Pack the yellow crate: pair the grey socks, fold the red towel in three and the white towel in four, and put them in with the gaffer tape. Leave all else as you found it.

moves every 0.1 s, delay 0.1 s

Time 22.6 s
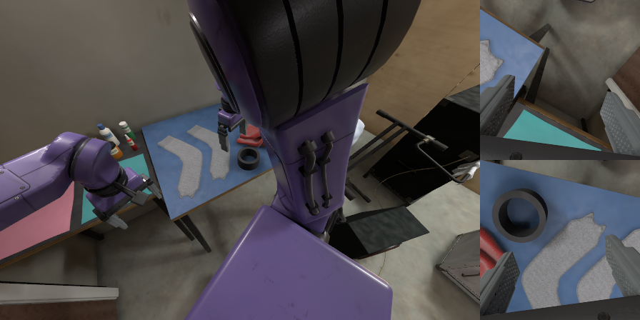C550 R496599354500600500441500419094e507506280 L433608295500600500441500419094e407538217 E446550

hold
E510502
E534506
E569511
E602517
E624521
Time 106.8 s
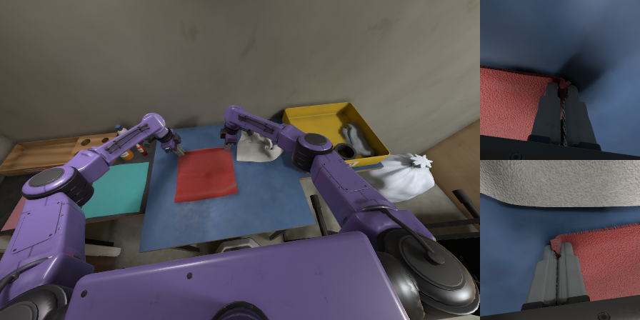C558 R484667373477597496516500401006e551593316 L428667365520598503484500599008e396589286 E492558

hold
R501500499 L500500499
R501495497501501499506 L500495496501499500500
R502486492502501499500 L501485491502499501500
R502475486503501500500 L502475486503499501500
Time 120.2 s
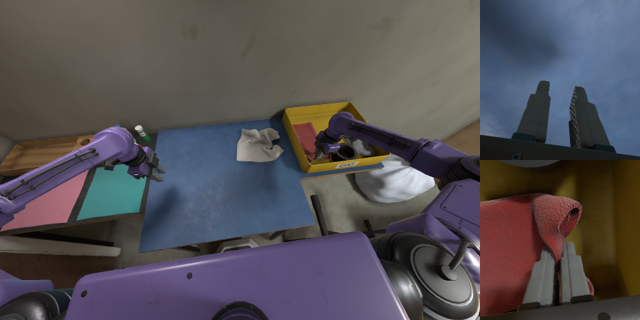C558 R594661355500600500514500401010e624575284 L425641320518598502494499600024e369574250 E492558

hold
hold
R500498499500500500532 L507501503500501500503
R500495497 L516502507500501500505
R499485495 L530503514499502500500
R497474493 L542504520
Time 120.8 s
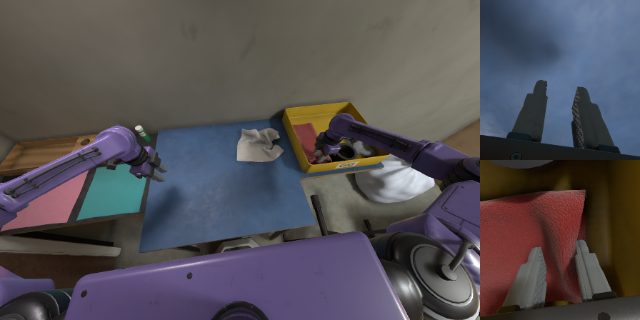C558 R594661354500600500514500401042e625575283 L427641321518598502495499600029e370575252 E492558

R491460494 L554505527500503499500
R483452497 L563506531500503499505e533506556
R470450505 L568507533500503499500e541508558
R458456512 L570507534500503499503e547509555
R449468519499497501500e480492534 L569507534501503499500e550508549
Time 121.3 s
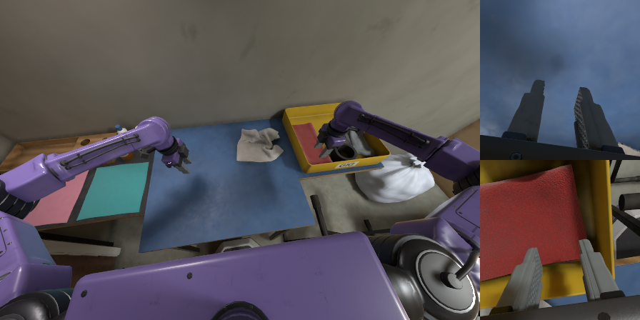C558 R588644353500600500514500401042e626571280 L451644333518598499499501600034e382576275 E492558

R446481522498493502500e475495538 L569507534501504498500e557508546
R450496520497485504500e474501536 L569508533e560509540
R457507517497478506497 L568509533501503498500e565510535
R467516513496470508500 L563513530501503499500e564512527
R474522510496465509500 L556518527e560514518
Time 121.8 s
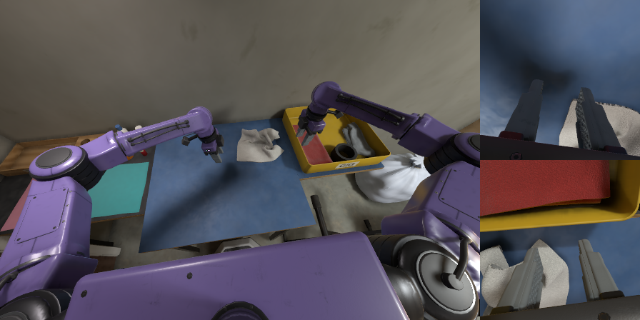C558 R566636361497600496529497404039e616570295 L482647348520598498504501600037e409580295 E492558

R478528508496464510500 L544521521501501499500e551515511
R479531508496467509500 L532521516e541515506
R480531508497475507500 L519517510
R481529507499483504500 L510511505
R485523506500492502500 L503505502
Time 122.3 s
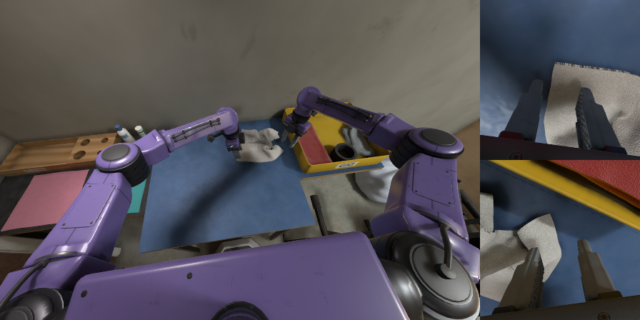C558 R555649365488598485572498431039e605577304 L501656357520598497507501600037e431586300 E492558

R489517504
R495509502
L500500500
hold
hold
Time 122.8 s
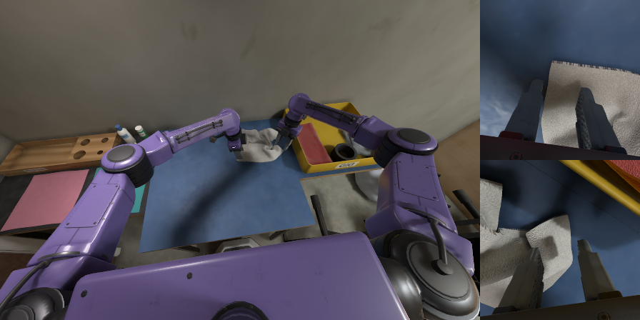C558 R551656367487598484577500437039e600580307 L502657357521598498506500600037e432587300 E492558

R500509500 L501509501
R500519499 L501517501
R501526498 L502523501
R501525499e497513499 L501522501
R501520499 L501517501
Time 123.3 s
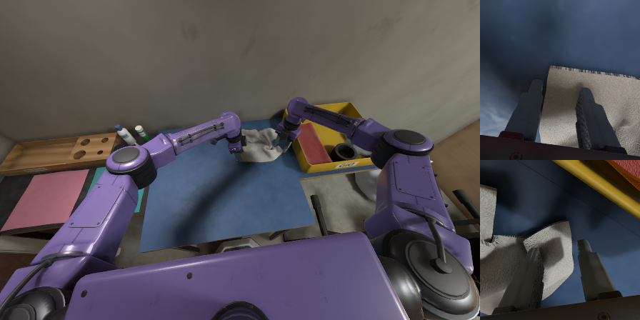C558 R551661367487598484577500436039e600582308 L502662358521598498506501600037e434589300 E492558

R499513499 L500512500
R499506500
R500504500
hold
hold
